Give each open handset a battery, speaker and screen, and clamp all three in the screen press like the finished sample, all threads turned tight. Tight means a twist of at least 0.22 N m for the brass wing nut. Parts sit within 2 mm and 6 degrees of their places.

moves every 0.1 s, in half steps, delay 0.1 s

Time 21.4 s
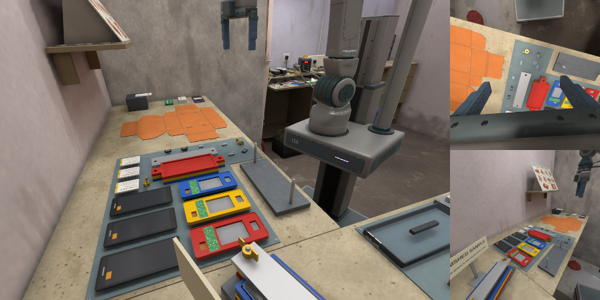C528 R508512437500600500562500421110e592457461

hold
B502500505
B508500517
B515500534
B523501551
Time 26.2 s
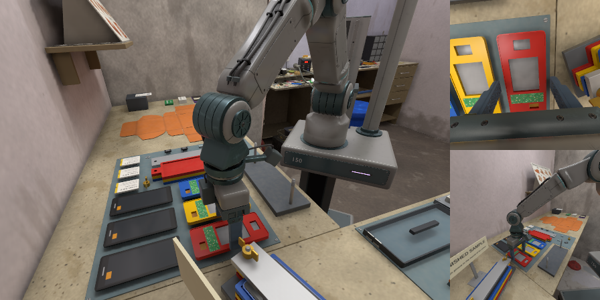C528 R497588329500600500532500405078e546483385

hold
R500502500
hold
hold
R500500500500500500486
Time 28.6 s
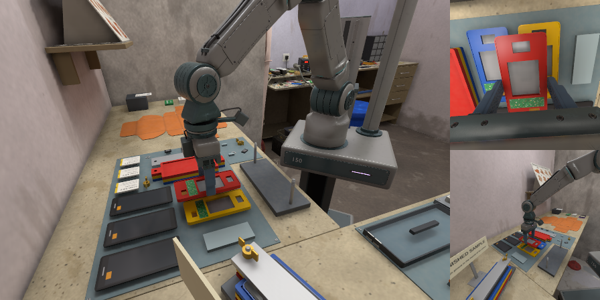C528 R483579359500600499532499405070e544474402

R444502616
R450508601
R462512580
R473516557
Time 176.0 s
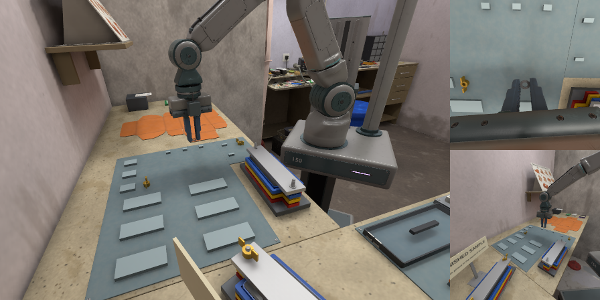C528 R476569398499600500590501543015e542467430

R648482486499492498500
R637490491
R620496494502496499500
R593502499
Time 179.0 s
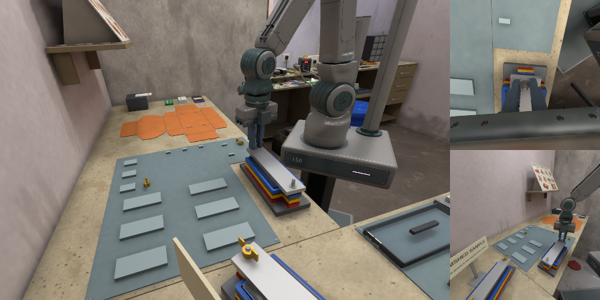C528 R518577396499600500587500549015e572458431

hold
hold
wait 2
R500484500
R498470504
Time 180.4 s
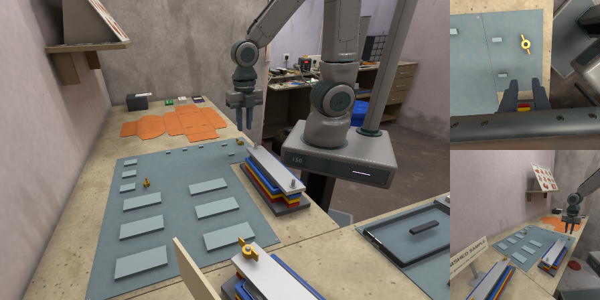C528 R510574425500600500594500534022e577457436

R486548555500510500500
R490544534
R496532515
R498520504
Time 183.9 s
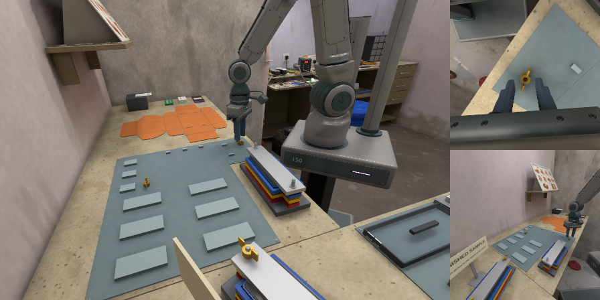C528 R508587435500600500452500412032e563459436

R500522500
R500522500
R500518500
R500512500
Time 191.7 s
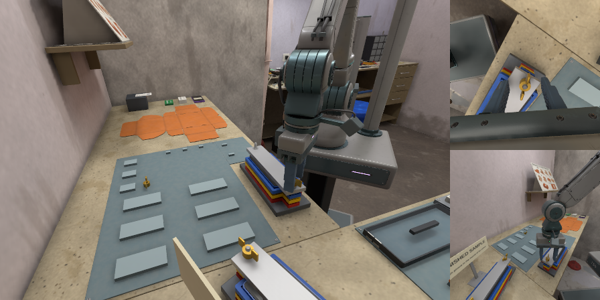C528 R534575350500600499444499417050e568462410

R509484513
R506494515
R497498520
R488498524
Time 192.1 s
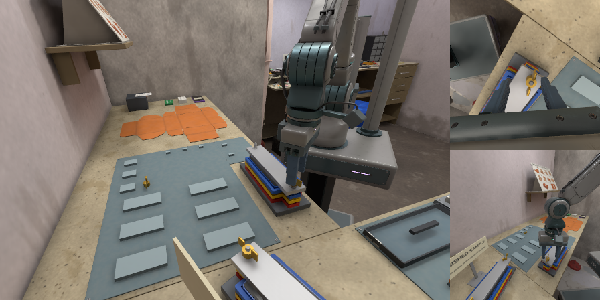C528 R535573352500600499444499417050e570461413

R486500528
R492502530
R505500531
R518498524
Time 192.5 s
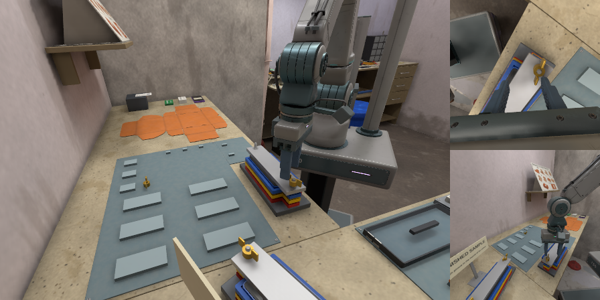C528 R533573358500600499444499417050e571460416

R531500515
R537500503
R539502489
R533500478
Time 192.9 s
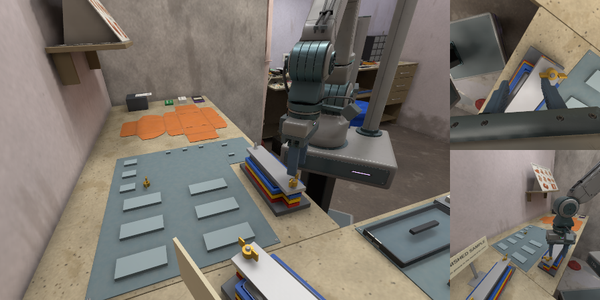C528 R539573360500600499444499417051e574459419

R528500470
R514500465
R496500468
R484500472
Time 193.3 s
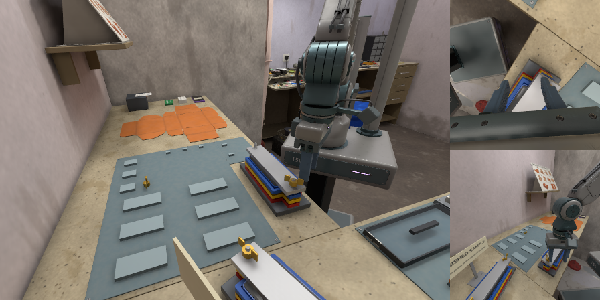C528 R543573355500600500444500417049e574459417

R473500480
R464500492
R462500508
R463500520
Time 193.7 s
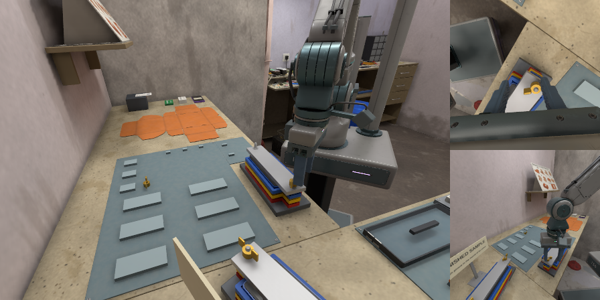C528 R538573352500600500444500417049e572461414

R468500531
R479500535
R498500534
R514500529
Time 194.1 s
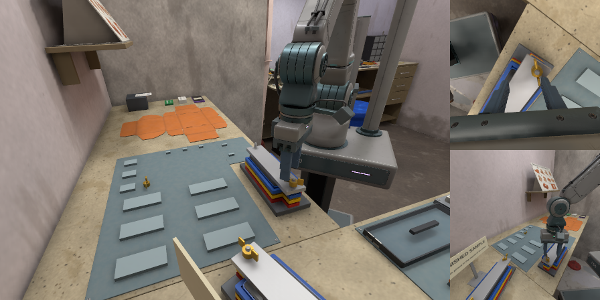C528 R533573357500600499444499417050e571460415

R527502520
R535502511
R539500496
R537500483
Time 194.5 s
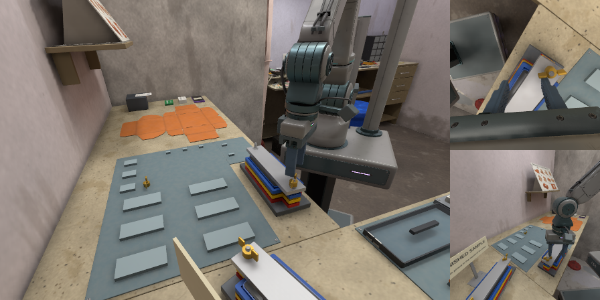C528 R538573361500600499444499417050e574459419

R530500473
R520500466
R504500465
R490500470
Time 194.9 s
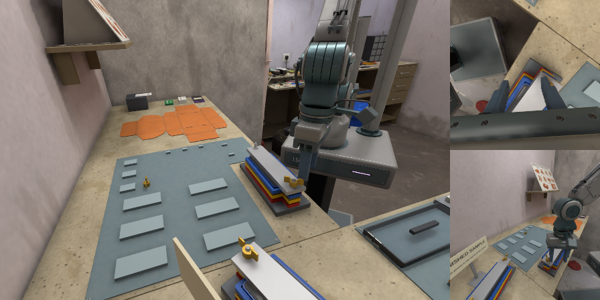C528 R543573355500600500444500417050e574459417

R479500478e479506485
R468500486
R460500500
R462500513
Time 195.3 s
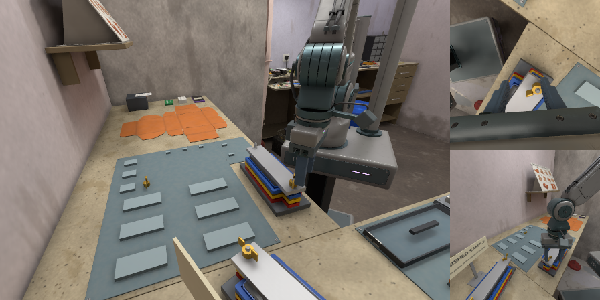C528 R539573352500600500444500417049e571460414

R465500526
R473500535
R489500535
R506500532
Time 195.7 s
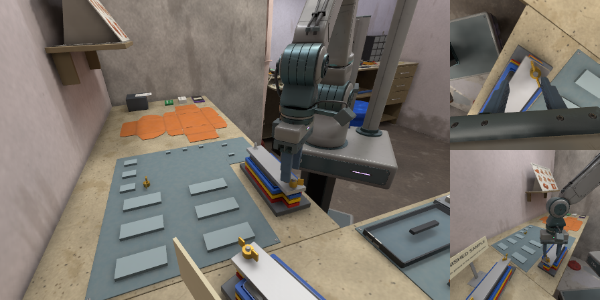C528 R533573356500600499444499417050e570460415

R521500525
R532500516
R538500502
R539500489
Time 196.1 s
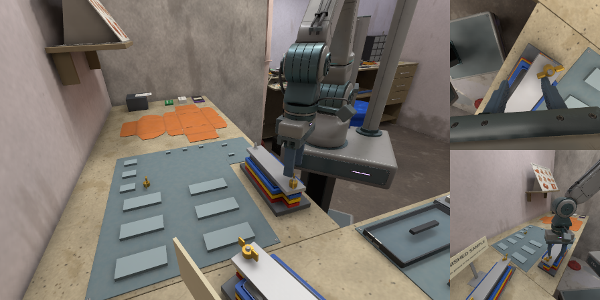C528 R537573361500600499444499417050e572459419

R533502478
R528500470
R512500466
R498500467
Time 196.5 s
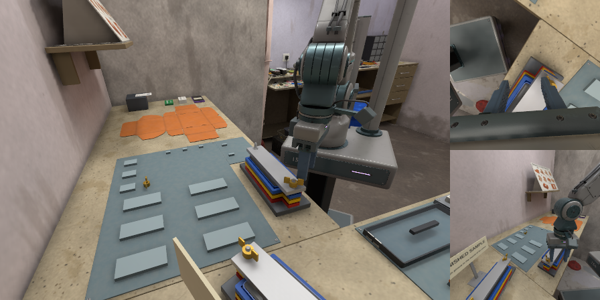C528 R543573356500600500444499417050e574459418

R483500473
R473500480
R464500494
R460500507
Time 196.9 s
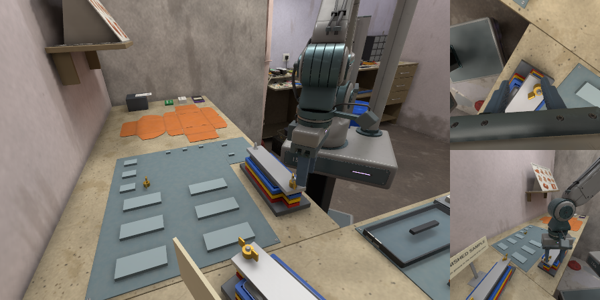C528 R540573352500600500444500417049e571460414

R464502519
R468502531
R483500535
R498500534
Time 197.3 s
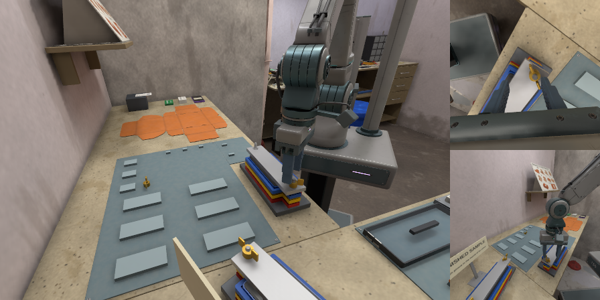C528 R533574356500600499444499417050e569461415

R513500528
R527500523
R537500510
R539500496
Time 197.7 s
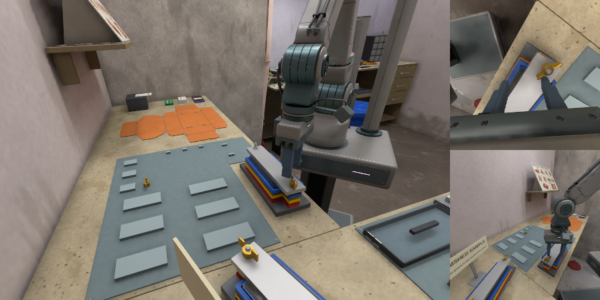C528 R536574361500600499444499417050e572459418

R532500489
R525500487
R515500489
hold
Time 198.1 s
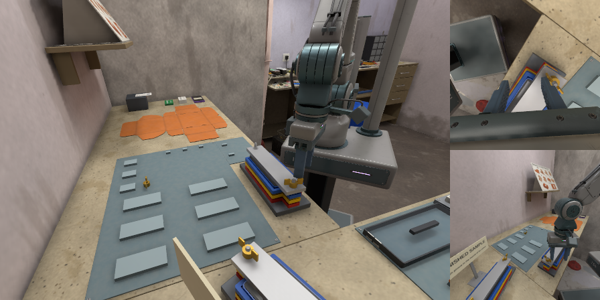C528 R542574359500600499444499417050e574459419

hold
hold
R500488500
R496478501500496500500
R469470505500476500500
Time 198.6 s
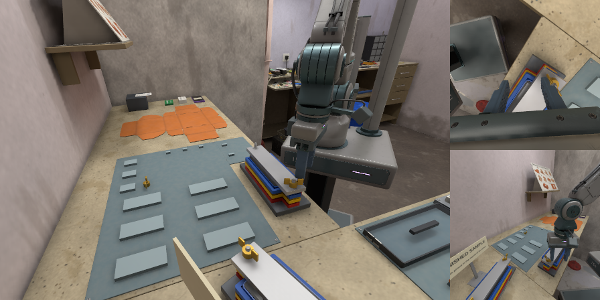C528 R542573358500600499444500417050e574459419

R435472510500450500500
R400482516500422500500
R377490518500404500500
R367498521500396500500
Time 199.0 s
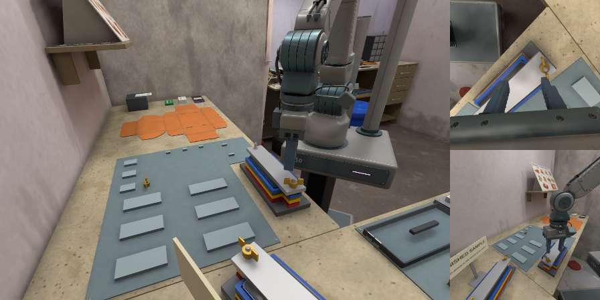C528 R531568360500600499472499404050e572459420

R364502521500394500500
R367506521500392500500
R367508521501392502500e414532491
R367512521501392502500
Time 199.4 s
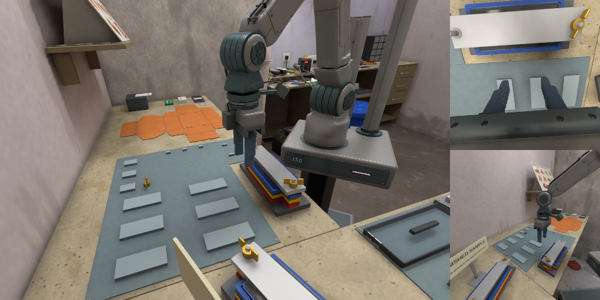C528 R504568364501600499543499410050e558463416

R368514520498392501500
R367518518498392501500
R367520521498392501500
R367524521501394502500
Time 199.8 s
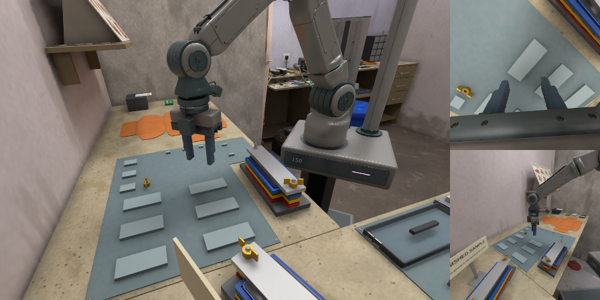C528 R477571369501600500593499463050e539472416

R370530519501396502500
R383534516500406503500
R400538516498418501500
R427538512498438501500
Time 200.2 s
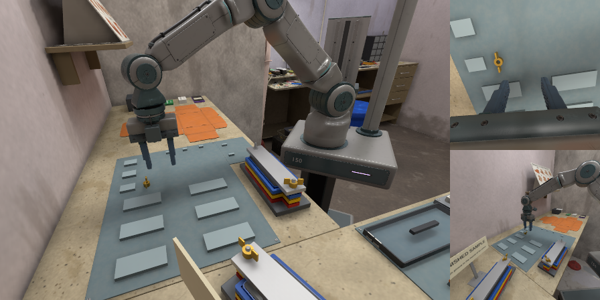C528 R451576373500600500595500533050e520486419

R450536507500458500500
R474528502500478503500
R490520500500490503500
R499510498
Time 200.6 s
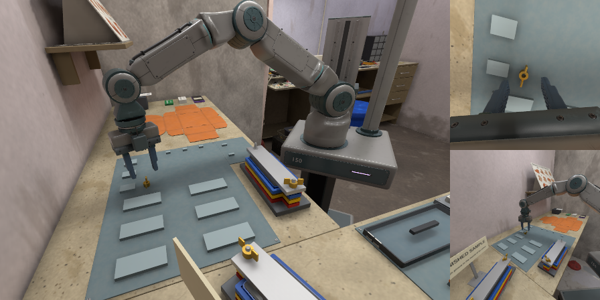C528 R439583375500600500579500561050e510497420

hold
hold
hold
R500500500500500500476
hold
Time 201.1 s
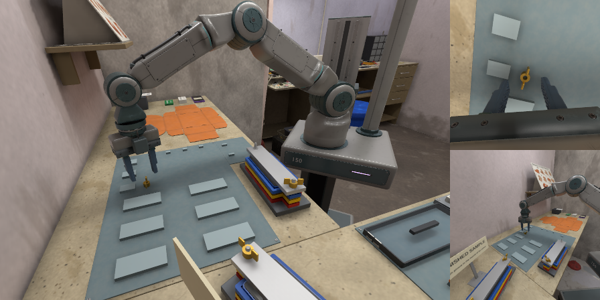C528 R439585375499600500578501562050e510497420

hold
hold
R500504500
R500512500
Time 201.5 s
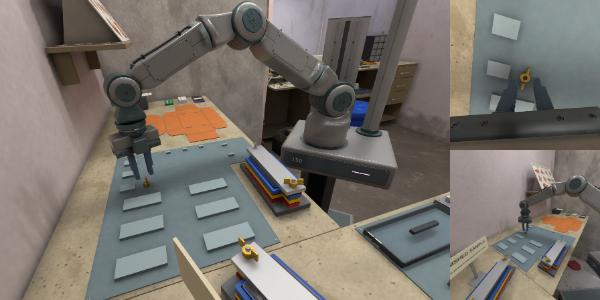C528 R439585375499600500578501562026e510497419

R500520500
R500522500
R500522500
R500522500
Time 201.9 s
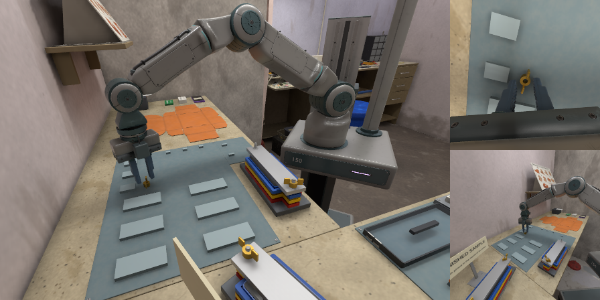C528 R439589375500600500578501562026e509499419

R500520500
R500514500
R500508500
hold
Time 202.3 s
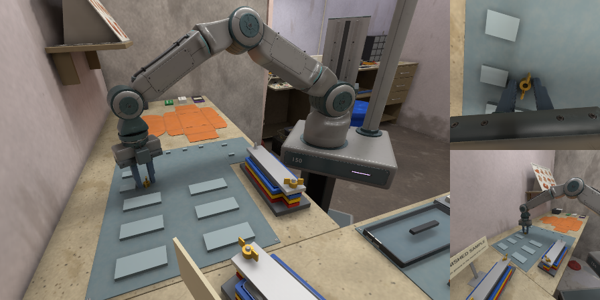C528 R439592375500600500578501562026e508500419

hold
hold
R500500500500500500474
hold
hold
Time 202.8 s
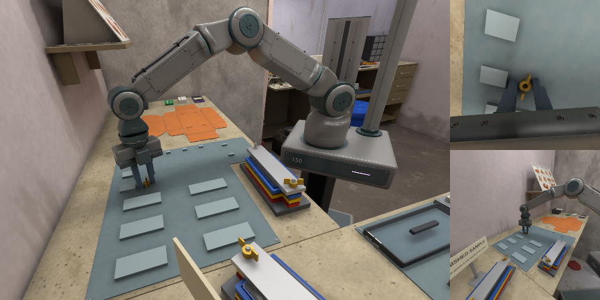C528 R439592375499600500578501562016e508500419

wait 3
R496492498
R490480497500496500500
R492458496500482500500
R506440498500462500500
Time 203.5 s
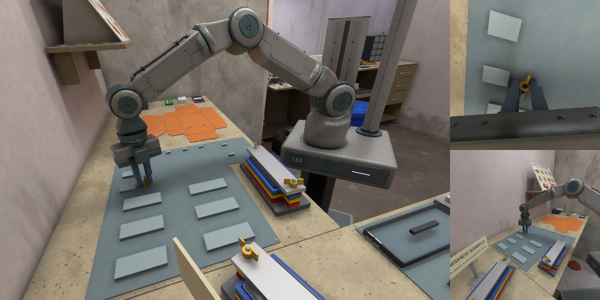C528 R438591374499600500578501563016e508500419

R546430508500442500500
R590436521500428500500
R617444531500424500500e572406564
R624452533502426499500
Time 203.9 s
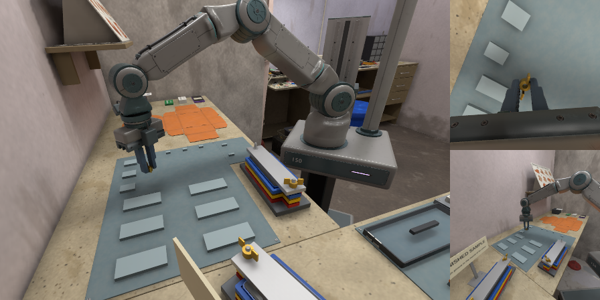C528 R446579376499600499550501586016e515490424

R625462535500430497500
R628466535500432497500
R632470537500434497500
R632474537502436499500
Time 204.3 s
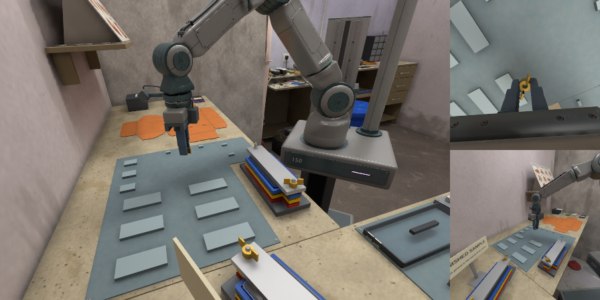C528 R471570383499600499502501600016e532473435

R632480537500440500500
R626484536499446498500
R593492529500462497500
R556496516500478497500
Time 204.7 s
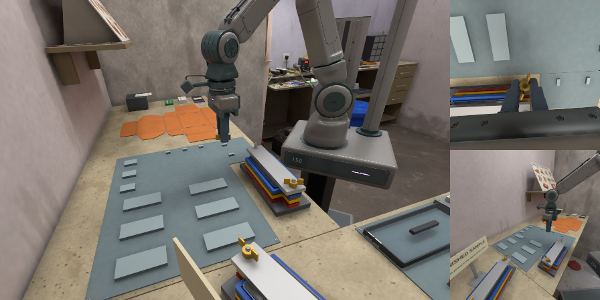C528 R497566390499600499461500592016e556462439

R533500508500488497500
R532500509500490500500e530492500
R532500509500490500500e524494512
R531500512500490500500e516496525
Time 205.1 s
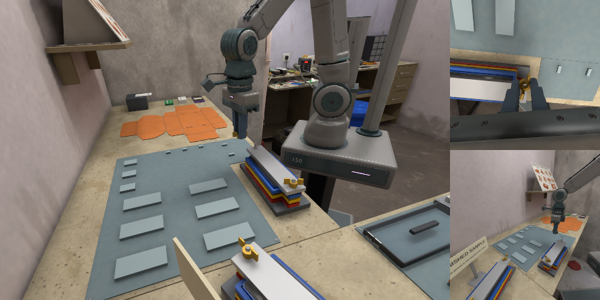C528 R507565393499600500450500586016e566459438

R534502512499490498500e517498530
R542504514500488500500e521496529
R540508510e517498527
R529506509500496500500e506500525
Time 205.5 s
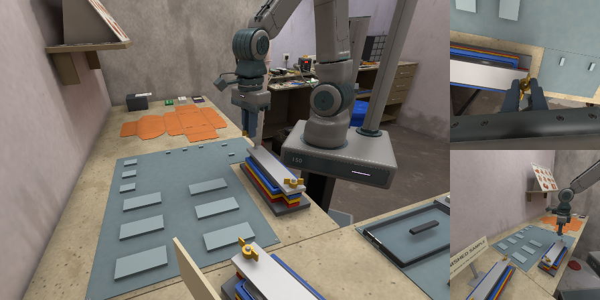C528 R514566395499600500443500582016e570458443

R514504505499498498500e498502521
hold
hold
hold
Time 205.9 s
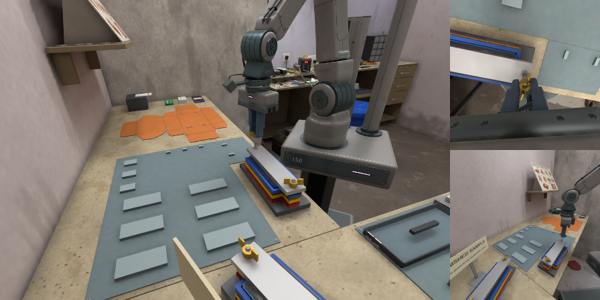C528 R518567396500600499442500581016e571458447

R500508500e494502499
R499516498e486502498
R499522498e480504503
R500520500e478504507
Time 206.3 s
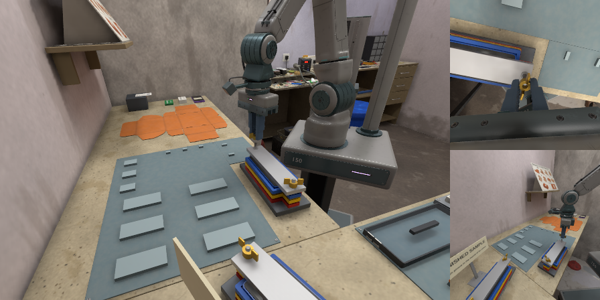C528 R518569396500600500441500581016e569458446

R501518502e477506509
R500514500e480506510
Re488504507
hold
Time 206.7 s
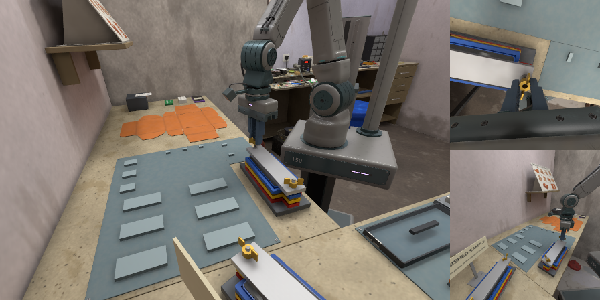C528 R518572396500600500441500581016e565459448

R500500500
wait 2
R500506500
R500512500e482506509
R500514500e476508515
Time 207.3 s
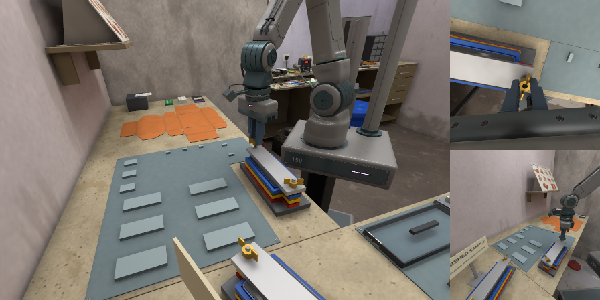C528 R518573396500600500442500581016e564460448

R500510500500504500500e479508515
R500504500500528500500e487504509
R500502500500558500500
R500502500500592500500
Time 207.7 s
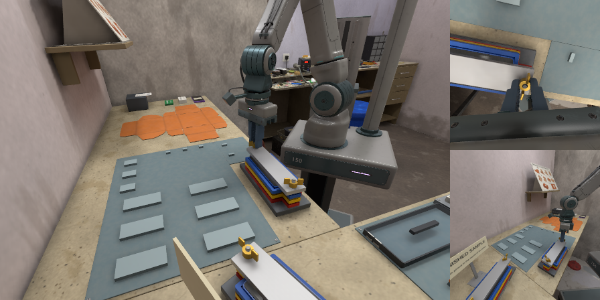C528 R518575396500600500447500585016e560461451

R500502500500612500500
R500502500501622502500
R500502500501624502500
R500502500500626500500
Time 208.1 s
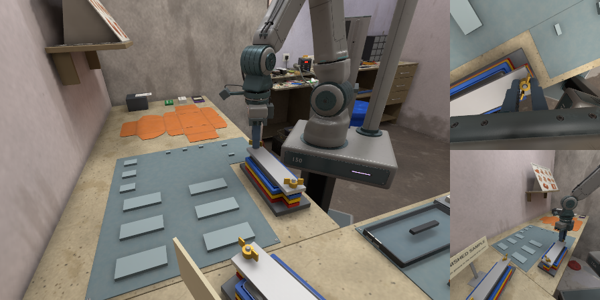C528 R518575396500600499515501599016e566459442

R500502500500626500500
R500502500500626500500
R500502500500620500500
R500502500500598500500
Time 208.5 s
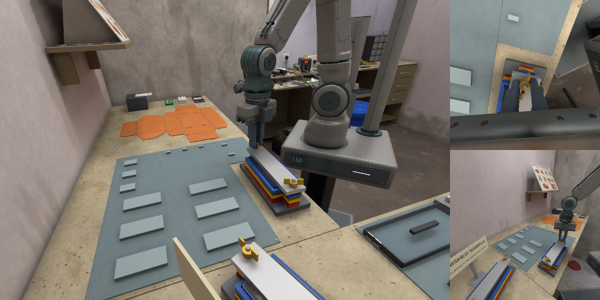C528 R518575396499600500585501552016e569458437

R500502500500572500500
R500502500500540500500
hold
hold
